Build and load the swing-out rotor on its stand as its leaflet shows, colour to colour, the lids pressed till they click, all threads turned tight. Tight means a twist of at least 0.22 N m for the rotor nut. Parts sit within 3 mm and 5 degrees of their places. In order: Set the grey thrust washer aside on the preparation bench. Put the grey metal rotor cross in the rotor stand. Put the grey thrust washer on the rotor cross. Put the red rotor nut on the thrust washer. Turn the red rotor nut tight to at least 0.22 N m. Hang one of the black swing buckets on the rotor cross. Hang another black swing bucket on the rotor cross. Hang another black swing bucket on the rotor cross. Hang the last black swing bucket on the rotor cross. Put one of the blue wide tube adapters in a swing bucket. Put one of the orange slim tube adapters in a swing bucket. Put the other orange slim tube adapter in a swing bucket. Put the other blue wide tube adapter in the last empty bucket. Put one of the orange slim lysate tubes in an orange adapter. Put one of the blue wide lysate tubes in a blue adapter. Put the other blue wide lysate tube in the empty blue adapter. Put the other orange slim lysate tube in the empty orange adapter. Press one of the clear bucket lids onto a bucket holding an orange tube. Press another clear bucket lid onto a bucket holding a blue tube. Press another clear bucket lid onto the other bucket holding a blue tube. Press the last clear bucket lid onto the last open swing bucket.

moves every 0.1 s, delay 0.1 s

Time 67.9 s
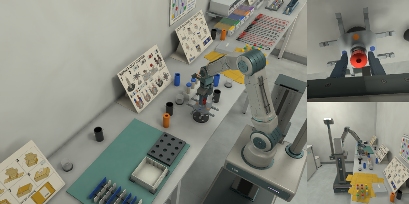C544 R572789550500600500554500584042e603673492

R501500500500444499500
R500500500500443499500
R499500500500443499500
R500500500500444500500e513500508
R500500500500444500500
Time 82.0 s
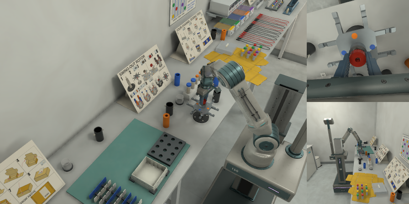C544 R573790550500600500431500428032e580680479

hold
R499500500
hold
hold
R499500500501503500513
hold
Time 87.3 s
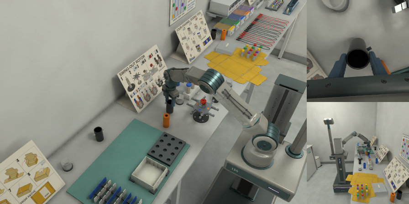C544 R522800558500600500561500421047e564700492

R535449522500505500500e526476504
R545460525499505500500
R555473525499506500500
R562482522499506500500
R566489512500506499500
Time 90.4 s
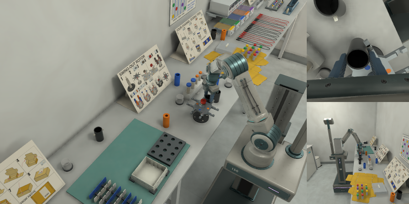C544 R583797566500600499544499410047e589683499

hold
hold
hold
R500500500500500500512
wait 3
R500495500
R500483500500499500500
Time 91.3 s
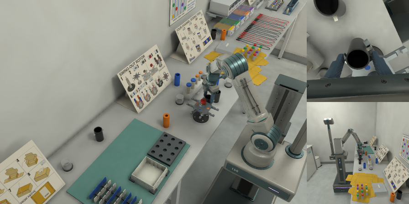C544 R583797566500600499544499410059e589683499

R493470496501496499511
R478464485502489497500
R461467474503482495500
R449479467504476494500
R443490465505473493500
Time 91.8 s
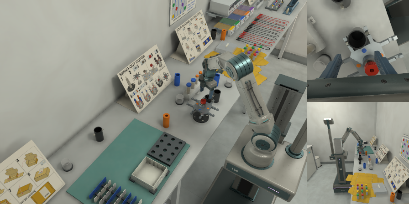C544 R575783561503600502557500418070e591677488

R440499465507470493500
R439502465508468494500
R438504467509466495500
R437504469511464496500
R435504470512462497500e486506479
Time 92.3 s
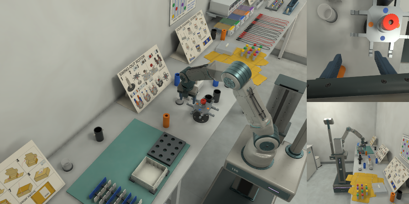C544 R548782544509598517589499454070e584677472

R434503471512462499500
R433503473512461501500
R431504474512461502500
R429504475512461504500
R428503476511461505500
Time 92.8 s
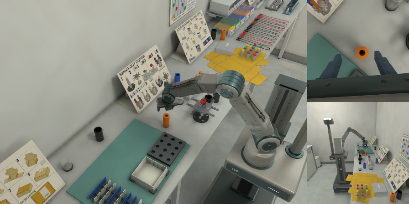C544 R514784529492592539598500521070e576681463

R428502477510461507500
R428503478509463508500
R428503480507464509500
R427504481506466509500
R428504482504468509500
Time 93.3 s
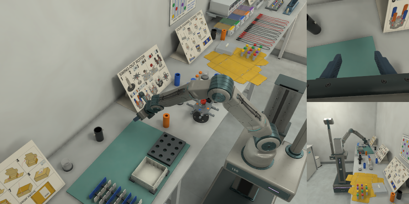C544 R473786515452581534557499582070e568688467

R428506482503471509500
R429506484502474509500
R437508487501479508500
R454510492500485506500
R472510496499491504500
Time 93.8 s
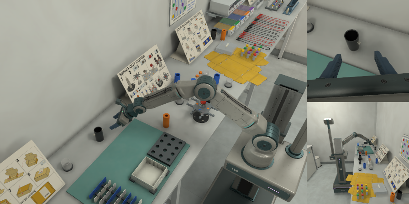C544 R437789504430571508511499599070e557709490

R488505500
R497501502
R500499501500500500500
hold
hold
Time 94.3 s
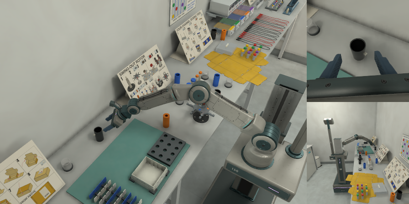C544 R429791503427568502503500600070e554719495

R495506500
R489511499
R482518499
R480519500
R480519501
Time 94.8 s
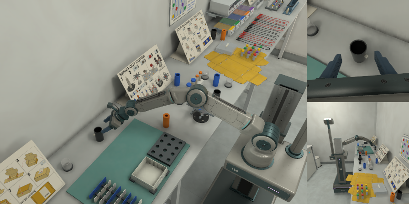C544 R425795503427568502503500600070e550726494

R482517500
R486513500
R490509501
R494505500
R497503500
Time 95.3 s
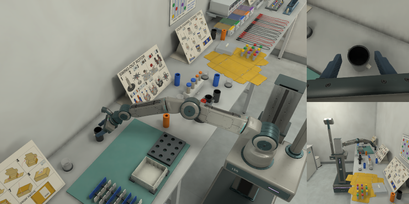C544 R417803503427568502503500600070e544743490

R499501500
hold
hold
R500500500500500500471
hold
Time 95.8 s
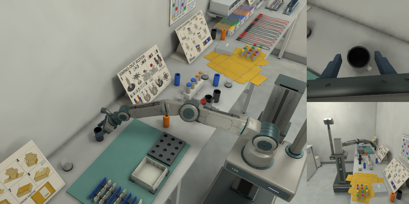C544 R416804503427568502503500600070e544745490

hold
hold
hold
R500500500500500500493
R500500500500500500504
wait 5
R500499499e499497496
Re498496493
Re497496490
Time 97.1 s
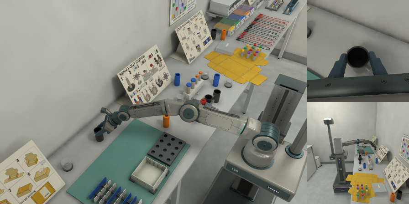C544 R416804504427568502503501600047e543745489

R500499500
Re497497490
R500499500e497497488
R500499499501500500500e497497488
Re497499490
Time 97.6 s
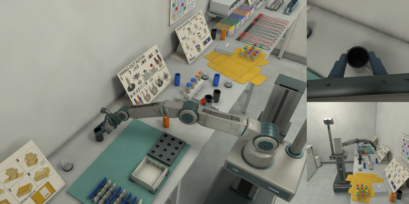C544 R416804504427568502503501600047e542744484

Re496500490
Re497500489
R500499499e496501489
Re496502490
Re497503489
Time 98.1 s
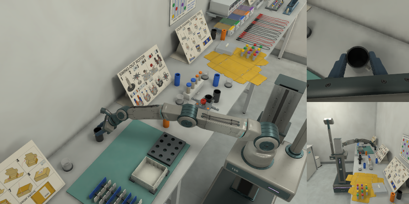C544 R416804503427569503503500600047e541743479

R500498499e497502489
R501487499e500492492
R503473500e503479494
R516459502500499501500e509450493
R531454502
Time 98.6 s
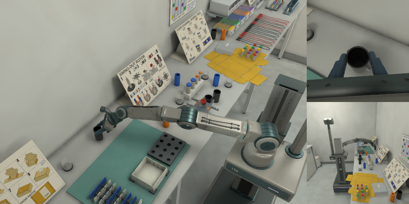C544 R416801503427568503503500600047e540741474

R546457502500499500500
R557468502500499499500
R564479503499498499500
R567485504499498499500
R568489504500497499500
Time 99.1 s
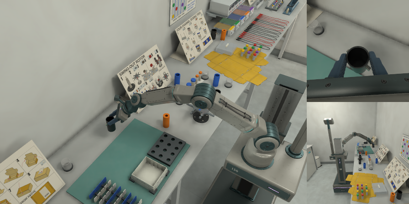C544 R436782504426568501502500600047e557703475

R568492504500497499500e552459527
R568493505e552465525
R568494507499498500500e551470519
R568494508499497500500
R567493509499497500500
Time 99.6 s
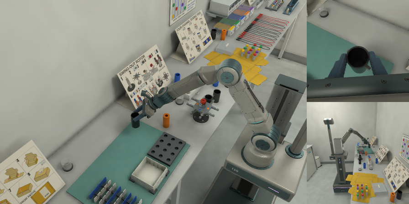C544 R475776507427568498497500600047e583681488

R567492510500497500500
R567493512500497500500
R566493514499497500500
R566493516499497499500
R566493517
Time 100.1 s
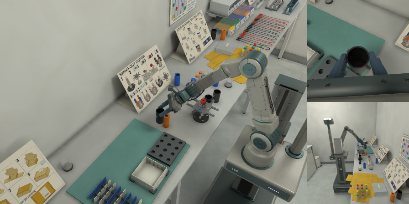C544 R509772512427568494492500600047e605670484

R566492518500498500500
R565492520500497500500
R565493522499497500500
R565493523
R565493523500498499500
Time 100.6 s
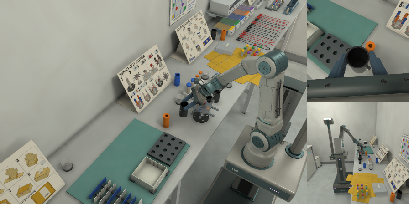C544 R539768521427568491488500599047e620665478

R565495524500497499500
R565499525
R563506526499498500500
R560514524
R545521518
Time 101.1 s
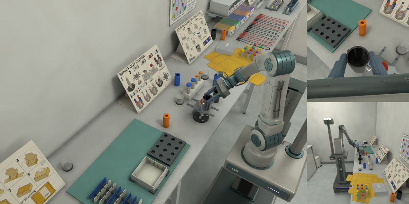C544 R572766533427568489485500599047e627664480

R526524511500499499500
R511518505
hold
hold
R500500500
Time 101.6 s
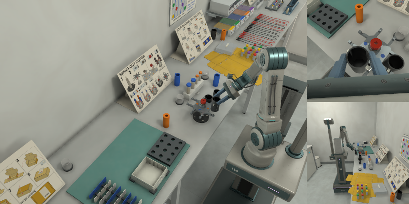C544 R588775539427568487483500599047e626668491

hold
R500503500
R500507499500501500500e503501505
R500510499
R500512500
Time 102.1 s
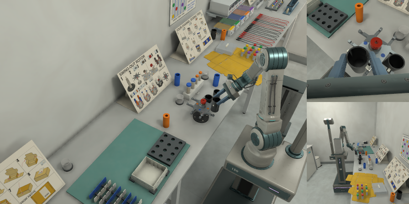C544 R587776539428568488483500599047e627668492

R499516500
R500522500
R501526500
R501527500
R500522499
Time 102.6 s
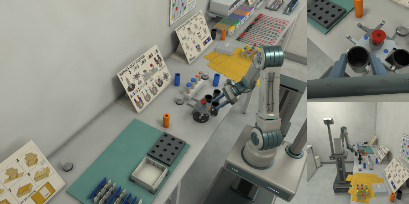C544 R588786539427568488484500599047e625672500

R500517500
R500511500
R500508500
R500506500
R501506500
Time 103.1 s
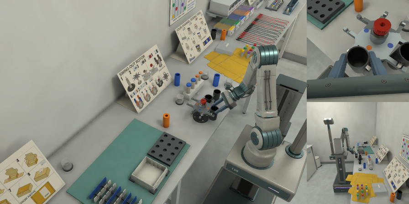C544 R587794539427567488484500599047e624676507

R501506500
hold
hold
R500500500500500500500
hold
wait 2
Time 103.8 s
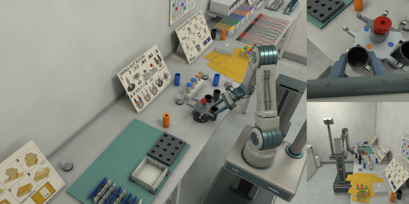C544 R587795539427567488484500599047e624676509

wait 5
R500500500500500500512
hold
hold
hold
R500495500
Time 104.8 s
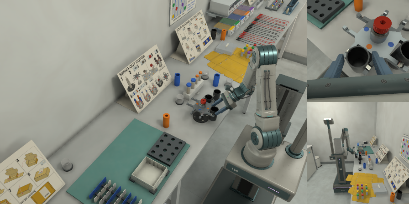C544 R587795539427567488484500599059e624676509

R500486500500500499500
R499473500
R497460501
R495457503
R495464503
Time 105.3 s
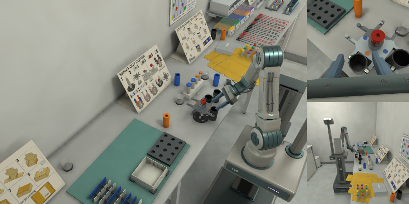C544 R587785540428568488484500599059e625671499

R496478503
R498490501
hold
hold
hold
B499500500
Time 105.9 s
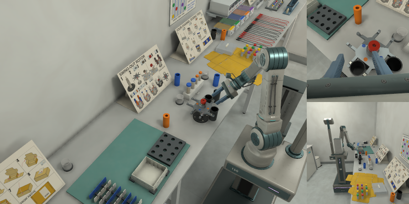C544 R585774540428568488484500599059e626668491

B496500500
B491500500
B485500500
B479500500
B473500499
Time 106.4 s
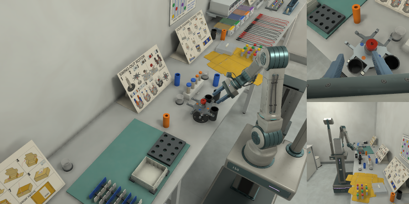C544 R587775542428568488484500599059e628668494

B468500499
B463500499
B458500499
B453500499
B449500499
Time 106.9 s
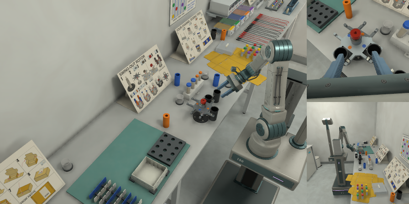C544 R596775555428568488484500599059e637668508

B445500499
B441500500
B437500500
B433500500
B430500499
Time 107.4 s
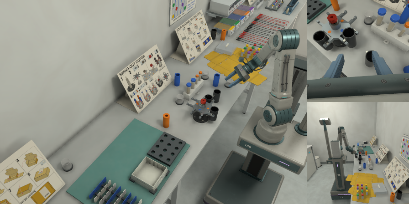C544 R613775582428568488484500599059e654668532

B428500499
B427500499
B425500499
B423500499
B422500499
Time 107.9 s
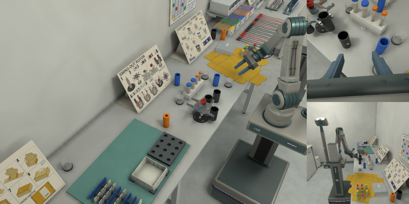C544 R634775613427568488484500599059e675668563

B422500499
B422500499
B422500499
B423500499
B425500499
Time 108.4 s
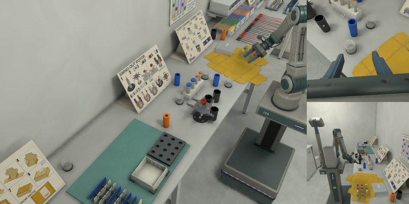C544 R658775647427568489485500599059e698668597

B426500499
B428500499
B430500499
B434500499
B437500499
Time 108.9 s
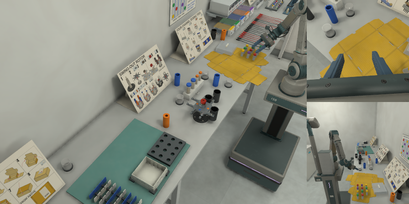C544 R679775678427568489485500599059e719668628

B441500500
B444500500
B448500500
B452500499
B458500499
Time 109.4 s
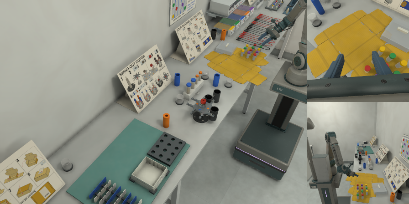C544 R697775703427568489485500599059e737668653

B463500499
B468500500
B473500500
B478500500
B484500500
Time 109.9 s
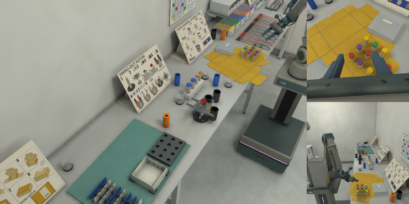C544 R708775719427568489485500599059e747668669

B490500500
hold
hold
hold
R490498508500502499500
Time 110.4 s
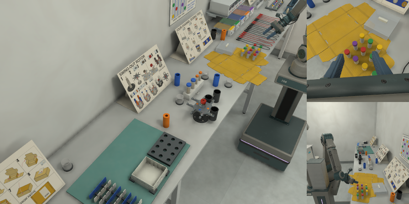C544 R710775723427568489485500599059e750668672

R479497519500505499500
R464499531500509497500
R455504539500513496500
R449507543501516495500
R449509545501519494500
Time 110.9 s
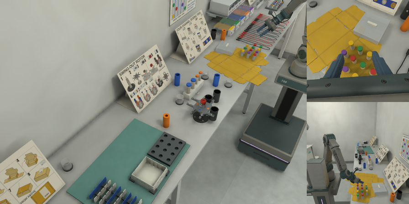C544 R697775734429571497497501600059e745669675

R449509545500521494500
R449509545499522494500
R450510545499522493500
R451510545498523493500
R451510544498523494500
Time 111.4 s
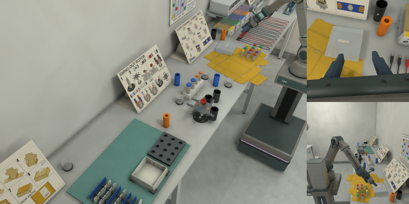C544 R671780756441579519532501595059e728676682

R450510544498522494500
R450510544497521494500
R450510543497520495500
R451512542498518496500
R454514539498515497500
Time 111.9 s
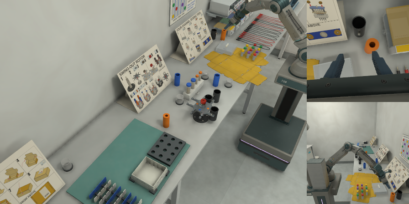C544 R646785779461586533565501576059e699697686

R464516530498510498500
R476515519499506499500
R490508510500503499500
hold
R500500501
